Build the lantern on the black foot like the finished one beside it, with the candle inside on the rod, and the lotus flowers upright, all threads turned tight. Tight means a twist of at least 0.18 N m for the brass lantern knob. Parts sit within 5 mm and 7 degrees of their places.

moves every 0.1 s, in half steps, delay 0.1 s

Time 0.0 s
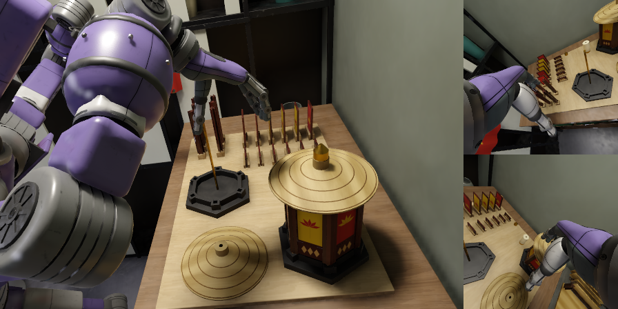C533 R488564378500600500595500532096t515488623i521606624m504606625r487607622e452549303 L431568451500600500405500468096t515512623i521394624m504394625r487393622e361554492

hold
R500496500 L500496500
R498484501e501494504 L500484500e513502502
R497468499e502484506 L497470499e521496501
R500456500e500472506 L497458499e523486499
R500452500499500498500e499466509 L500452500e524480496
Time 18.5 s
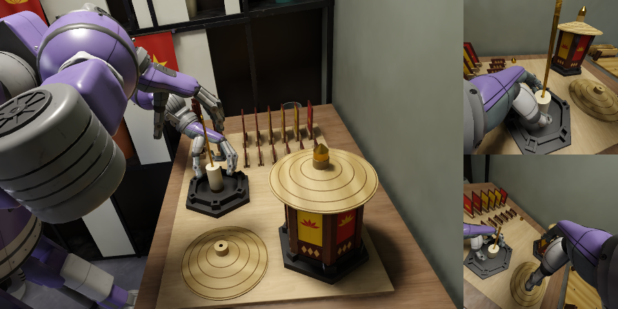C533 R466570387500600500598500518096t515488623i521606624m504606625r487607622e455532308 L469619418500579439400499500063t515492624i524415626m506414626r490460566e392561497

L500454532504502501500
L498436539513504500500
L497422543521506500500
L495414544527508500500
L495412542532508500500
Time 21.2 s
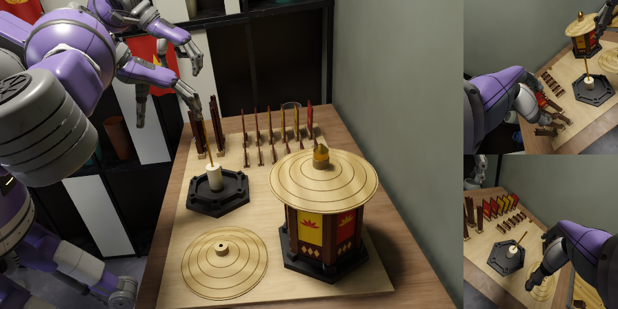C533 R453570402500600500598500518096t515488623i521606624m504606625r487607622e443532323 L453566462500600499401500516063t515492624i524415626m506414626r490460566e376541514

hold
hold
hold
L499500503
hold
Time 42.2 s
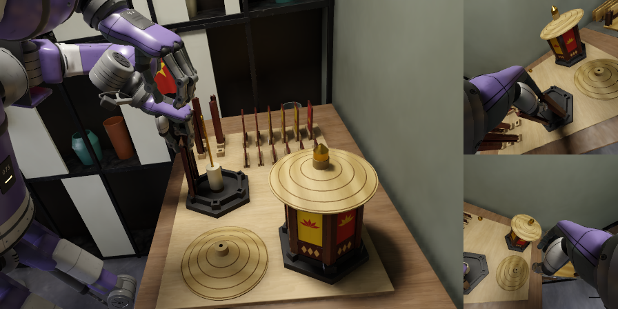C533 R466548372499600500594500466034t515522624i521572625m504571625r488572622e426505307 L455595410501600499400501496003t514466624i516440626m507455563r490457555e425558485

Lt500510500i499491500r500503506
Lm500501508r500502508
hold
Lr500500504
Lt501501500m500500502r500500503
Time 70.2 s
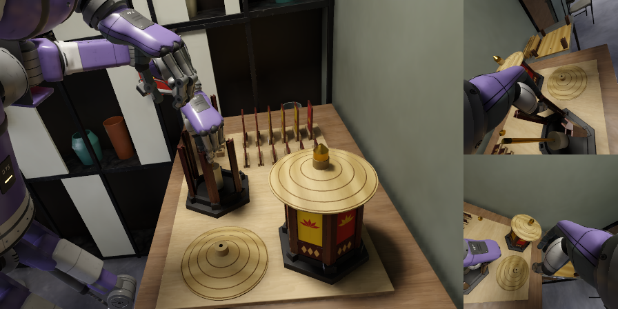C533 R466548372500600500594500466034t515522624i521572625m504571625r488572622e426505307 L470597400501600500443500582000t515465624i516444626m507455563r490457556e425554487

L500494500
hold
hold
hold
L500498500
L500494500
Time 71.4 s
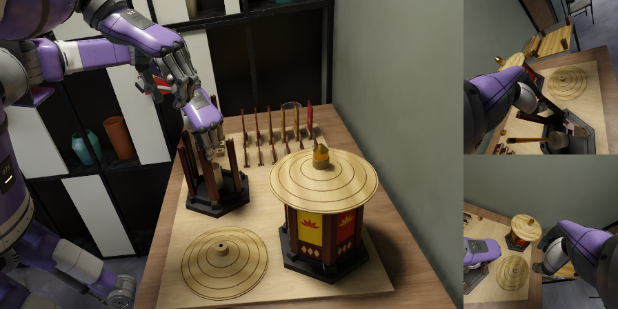C533 R466548372499600500594500466034t515522624i521572625m504571625r488572622e426505307 L470594400501600500443500582000t515465624i516444626m507455563r490457556e425553487

hold
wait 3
L498502501500502500500
L498504501
L499508503
L501512502
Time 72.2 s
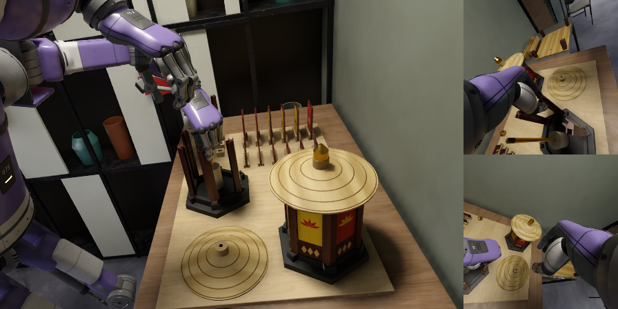C533 R466548372499600500594500466034t515522624i521572625m504571625r488572622e426505307 L470595400501600500443500583001t515465624i516444626m507455563r490457556e425554487

L500512500
L500512500
L500512500
L500500500
hold
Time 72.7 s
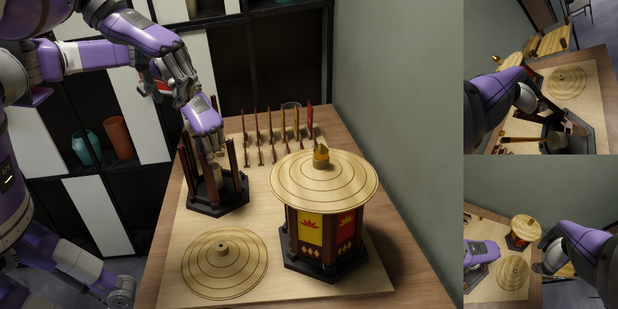C533 R466548372500600500594500466034t515522624i521572625m504571625r488572622e426505307 L470597400501600500443500582000t515465624i516444626m507455563r490457556e424555487

hold
hold
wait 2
L500494500
L500488500
L500484500
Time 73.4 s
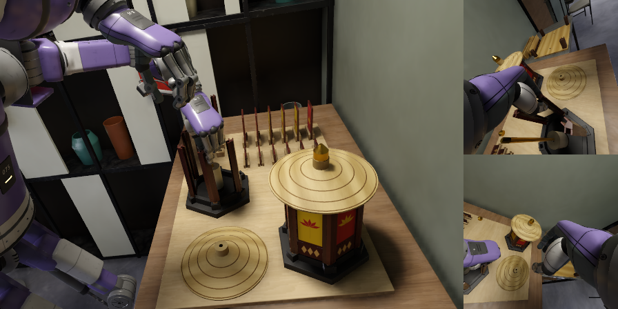C533 R466548372499600500594500466034t515522624i521572625m504571625r488572622e426505307 L470596400501600500443500582001t515465624i516444626m507455563r490457556e425554487

L500484500
hold
L500496500
hold
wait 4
Lt503483494i503518492
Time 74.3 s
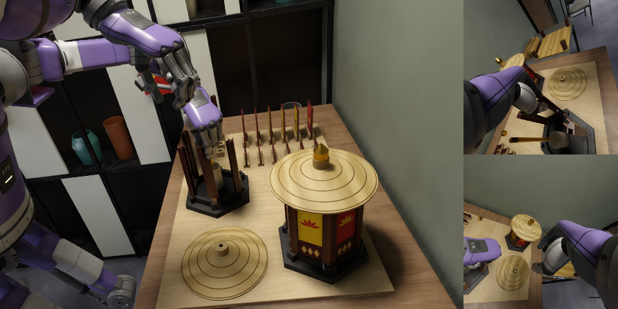C533 R466548372499600500594500466034t515522624i521572625m504571625r488572622e426505307 L470593400501600500443500582001t515465624i516444626m507455563r490457556e425553487

L502502499500502500500
L502504499
L500508500500502500500
L500512500
L500512500
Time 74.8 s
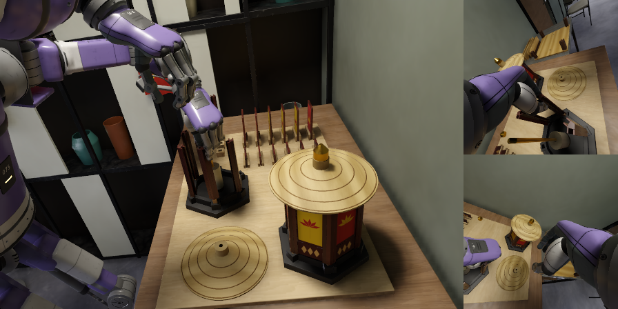C533 R466548372499600500594500466034t515522624i521572625m504571625r488572622e426505307 L470595400501600500445500583001t516465624i516445625m507455563r490457556e425554487

L500512500
L500512500
L500514500
L500514500
L500510500
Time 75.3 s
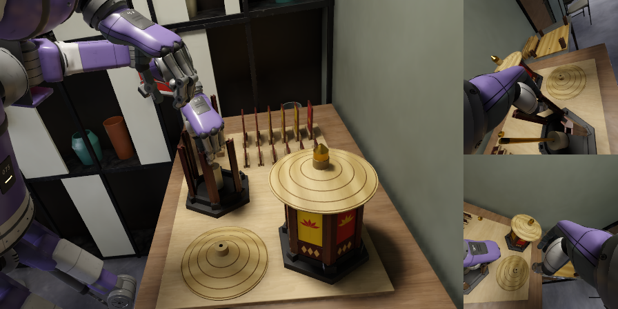C533 R466548372499600500594500466034t515522624i521572625m504571625r488572622e426505307 L471598400501600500445500583001t516465624i516445625m507455563r490457556e424555487

L500500500
L500498500
hold
hold
hold
hold
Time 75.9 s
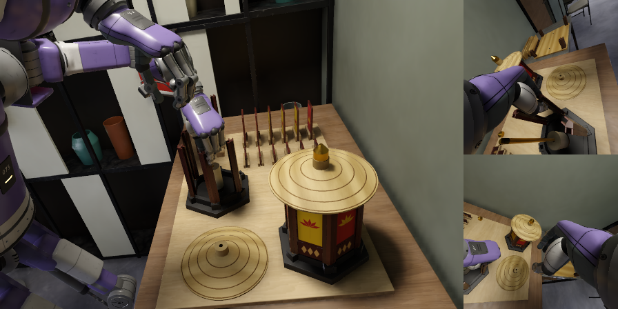C533 R466548372499600500594500466034t515522624i521572625m504571625r488572622e426505307 L471597400501600500445500583001t516466624i516445625m507455563r490457556e424555487

R499500496500496500500 Lt501491498i501509497
R495502491500490500500 Lt499500500i500501500
R488510481500482500500 Lt500501500i500499500
R480518471500472500500 L500498500t500501500i500498500
R476526464500466500500 L500490500t501501500i500498500
R474528460500462500500 L500476500t501502500i500497500
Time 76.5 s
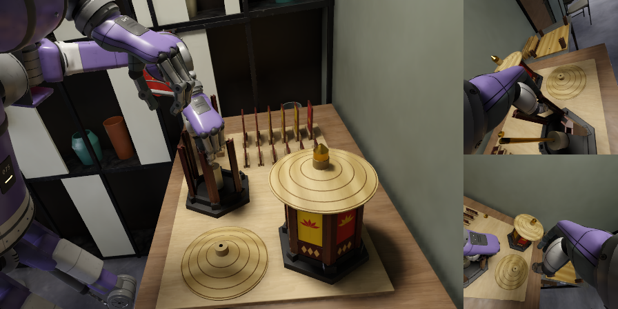C533 R464549369500600500598500479034t515522624i521572625m504571625r488572622e424508300 L471597400501600500445500583004t515468625i516443626m507455563r490457556e424555487

R473530461500460500500 L500450500501496497500t501503499i500497499
R473530461500460500500 L501432502503490497500i499496500m500500502r500501501
R472530459500460500500 L510430511504480494500t499500500m500499504r500501505
R474530460500460500500 L521448527506472492500i499497500m500501505r500503507
R474532460500460500500 L539478548508468491500i500499500m500502507r500502507
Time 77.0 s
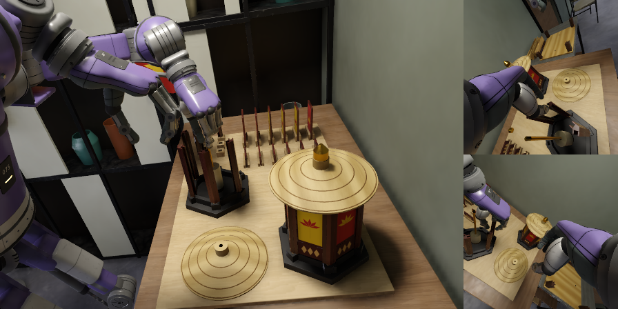C533 R457557358500600499599500514034t515522624i521572625m504571625r488572622e412519282 L471585401503600502438500579009t516471624i516439625m507455564r490458558e426550486

R474532460500460500500 L553508567510464492500m499501505r500501505
R474530460501460502500 L561530577512464492500r500500503e488500514
R474530460501460502500 L557540580512464492500m500500502e486504515
R475530462500462500500 L545548580512464492500m500500502e484512516
R477526468500468500500 L529558577514464491500m500500502e483520514
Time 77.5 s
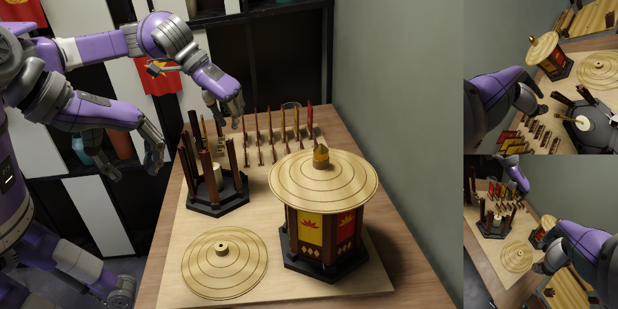C533 R450565348500600500587500549034t515522624i521572625m504571625r488572622e395531270 L485586418508599512417500556008t515470625i516437625m506456571r490460565e423548490

R484522476500476500500 L515572577515464493500m500500502e480526515
R491514484500484500500 L504578577513464494500e478528516
L498584578513462496500
L499580574513464496500m500500501
L499578563514466498500
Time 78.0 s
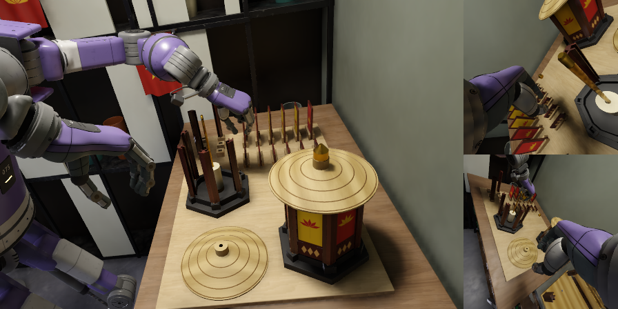C533 R446570342501600500576499565034t515522624i521572625m504571625r488572622e385535266 L489605439507596527403500525008t515470625i516437625m506456574r490460566e418555494

L500582552514470498500
L500572534510476499500
L499554517506484500500
L500532506e507510489
L500518500502498499500
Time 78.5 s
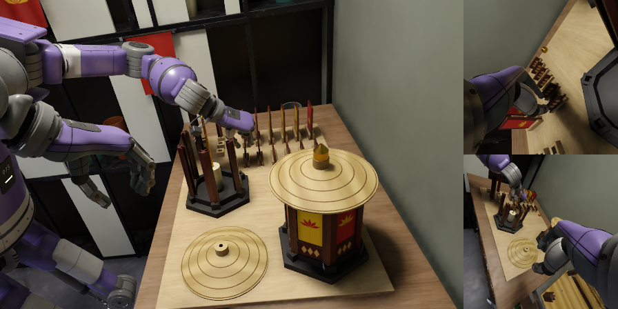C533 R446570342501600500576499564034t515522624i521572625m504571625r488572622e385535266 L489623451501593536400500501008t515470625i516437625m506456574r490460566e417563492

hold
hold
hold
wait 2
L500512500t500494500i500505500
L499522498
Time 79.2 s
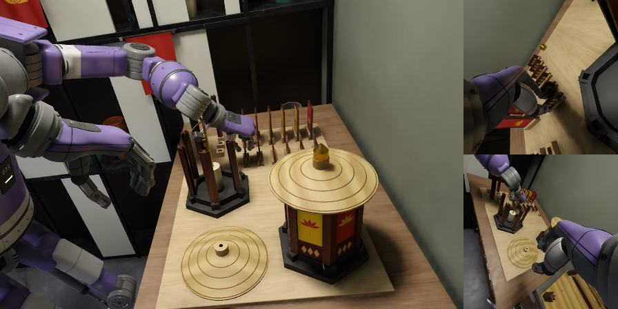C533 R446570342501600500576499564034t515522624i521572625m504571625r488572622e386535266 L489626451501593537400500501008t515470625i516438625m506456574r490460566e417564491

L499524498i500505500
L500516500t500495500i501505500
L500508500t500495500i501505500
Lt500495500i501505500
Lt500498499i500502499
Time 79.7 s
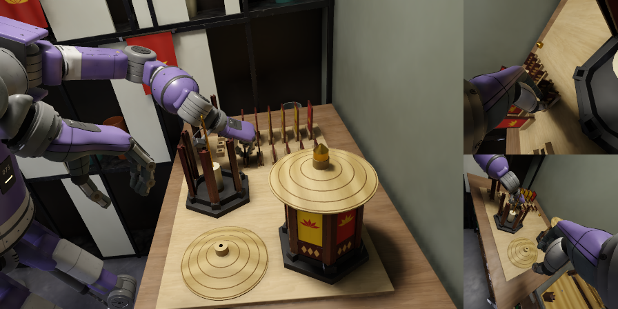C533 R446570342501600500576499564034t515522624i521572625m504571625r488572622e386535266 L488630451501593537400500500000t515462625i516444626m506456574r490460566e417566490

Lt501494498i501506498m500500499r500500499
L500494500t501492496i501509496m500500497r500500497
L500484500t501492497
L500464500i501509497m500500497r500500497
L497444499t501492498m500500497r500500497
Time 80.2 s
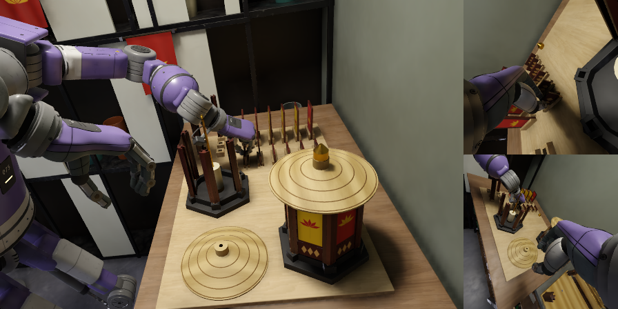C533 R446570342501600500576499564034t515522624i521572625m504571625r488572622e386535266 L488628451501593537400500501000t515461624i516446625m506456572r490460563e417565490

L491424492498498501500m500500497e502466512
L482412483497498499500m500500497r500500497e504462511
L472406471e504464507
L460408462497498499500m500500497r500499497e509468501
L454408456e513468496
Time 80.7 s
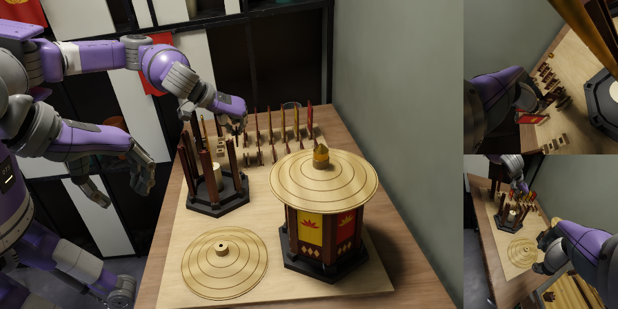C533 R446570342501600500576499564034t515522624i521572625m504571625r488572622e386535266 L484606446501593536400502500000t515461624i516446626m506456568r490460559e418557493

L452414455497498499500e518470490
L451416453m500499497r500499499
L448426450498500501500
L440440439496500499500e532468469
L434460433e536452463
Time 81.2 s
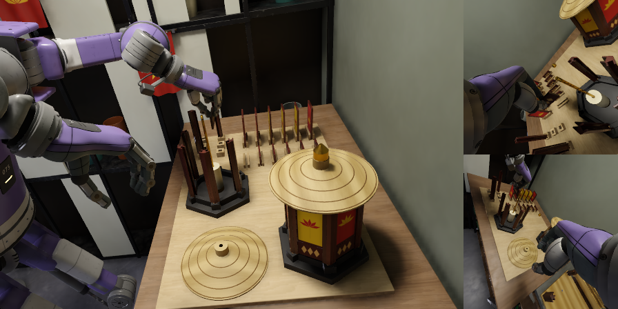C533 R446570342501600500576499564034t515522624i521572625m504571625r488572622e386535266 L470585434503594533400503499000t515461624i516446626m507455564r490458557e422550490

L432480432497498499500e540442455
L432490434e540438449
L448502450498498501500e530452457
L467508469e518462465
L484512484e509478482
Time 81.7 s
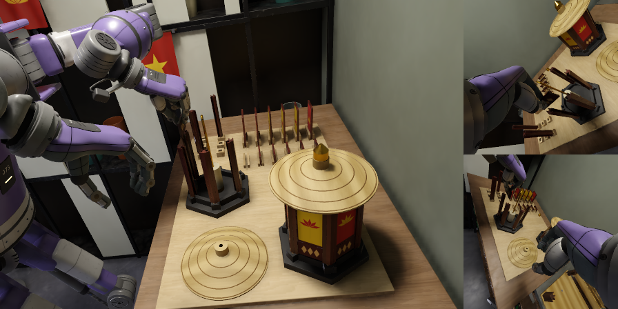C533 R446570342501600500576499564034t515522624i521572625m504571625r488572622e386535266 L455581419504595531400505498000t515461624i516446626m507455563r490458557e431537479

L494508494e504486492
Le500494500
L500502500
hold
hold
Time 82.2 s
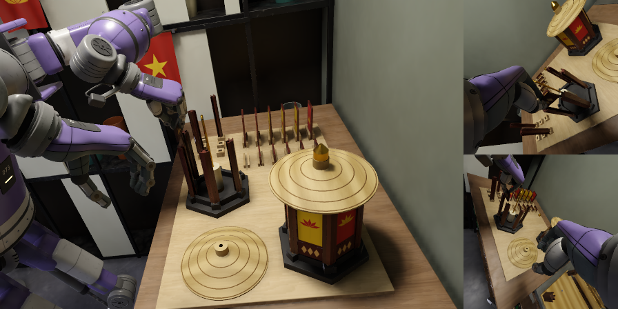C533 R446570342501600500576499564034t515522624i521572625m504571625r488572622e386535266 L453583417503595531400504498000t515461624i516446626m507455563r490458557e432533477

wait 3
L502502499e500496500
L502504499e499486503
L502506499e499484503
L501506502e498486501
L501508502e498486501
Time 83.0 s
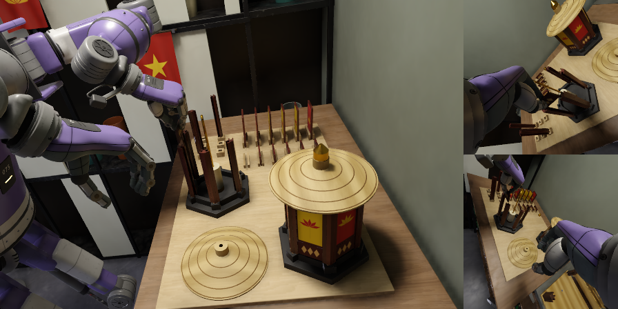C533 R446570342501600500576499564034t515522624i521572625m504571625r488572622e385535266 L454584417503595531400504498000t515461624i516446626m507455563r490458557e432531477

L499508504e497488503
L501510504e497490499
L501510502e499492498
Le499492498
hold
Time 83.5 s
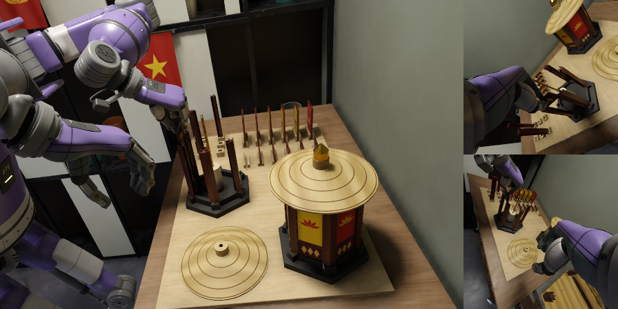C533 R446570342501600500576499564034t515522624i521572625m504571625r488572622e385535266 L454586418503595531400504497000t515461624i516446626m507455563r490458557e432528477

hold
hold
hold
L499506498
L499512498503500501500e505492488
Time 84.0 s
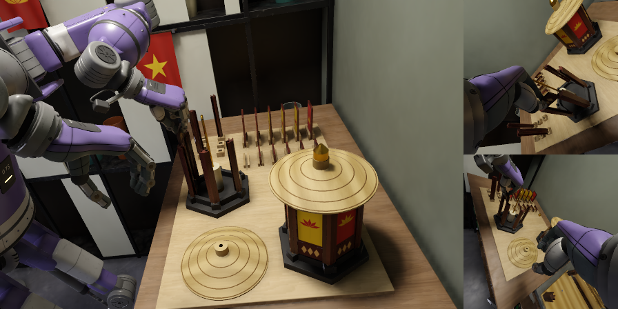C533 R446570342501600500576499564034t515522624i521572625m504571625r488572622e385535266 L454586418503595531400504498000t515461624i516446626m507455563r490458557e432528477

L501526496507500502500e511486475
L501540496509502501500e514496472
L501558496
L500570500
L500572500
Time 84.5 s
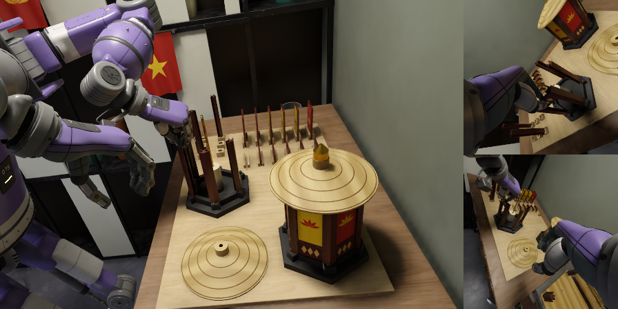C533 R446570342501600500576499564034t515522624i521572625m504571625r488572622e386535266 L454597417502593535400503499000t515461624i516446626m507455563r490458557e434528472

L500560500500500500500
L500544500
L500524500
hold
hold
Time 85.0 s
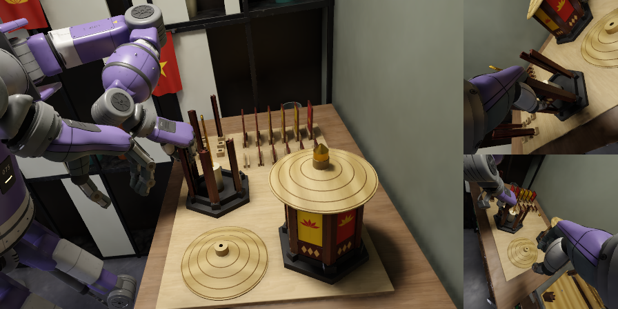C533 R446570342501600500576499564034t515522624i521572625m504571625r488572622e386535266 L454608417502593536400503498000t515461624i516446626m507455563r490458557e436538470

hold
L500500500t501496499i501504499
Lt499500500i500501500
Lt500501500i500499500
Lt500502500i500499500
Lt501502500i500498500
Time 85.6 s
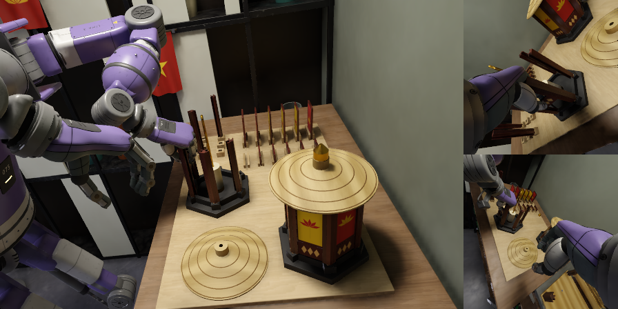C533 R446570342501600500576499564034t515522624i521572625m504571625r488572622e386535266 L454609417502593535400503498000t515463625i516444626m507455563r490458557e436538470

Lt500503500i499497500
Lt500506500i499493500m500502503r500501503
Lm500501503r500501505
Lm500503505r500502506
Lm500500506r500501506
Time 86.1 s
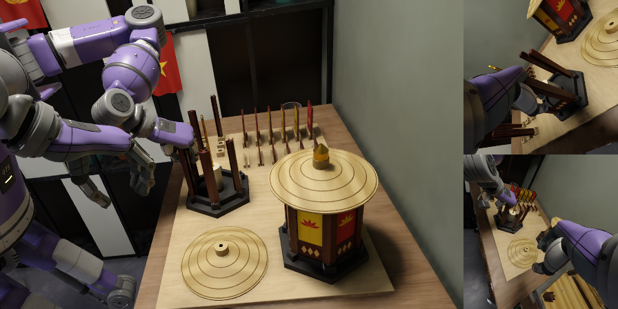C533 R446570342501600500576499564034t515522624i521572625m504571625r488572622e386535266 L454609417502593535400503498006t515469625i515438626m507456566r490459560e436538470

hold
Lm500499504r500500503
hold
Lm500500502
L500494500m500500502
L500484500e499484498
